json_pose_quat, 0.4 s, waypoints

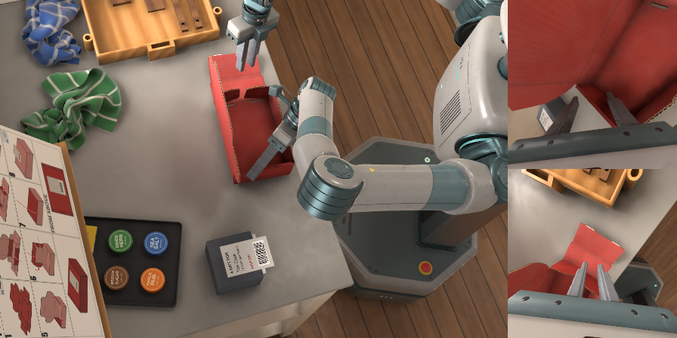R 632 -100 81, 1 21 -98, -74 -66 -15, 24. L 564 187 69, 38 42 -82, -34 -76 -55, 68. Base. Camera 673 848 1616, -6 -39 -92, -99 -11 11
{"right": {"position": [0.632, -0.100, 0.081], "rotation": [0.097, -0.910, 0.402, 0.036], "gripper": 0.024}, "left": {"position": [0.564, 0.187, 0.069], "rotation": [0.261, -0.928, 0.224, -0.141], "gripper": 0.068}, "base": [0.000, 0.000, 0.000]}

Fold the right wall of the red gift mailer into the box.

{"right": {"position": [0.646, -0.138, 0.081], "rotation": [0.130, -0.986, 0.107, -0.004], "gripper": 0.015}, "left": {"position": [0.556, 0.190, 0.051], "rotation": [0.067, -0.991, -0.068, -0.091], "gripper": 0.049}}
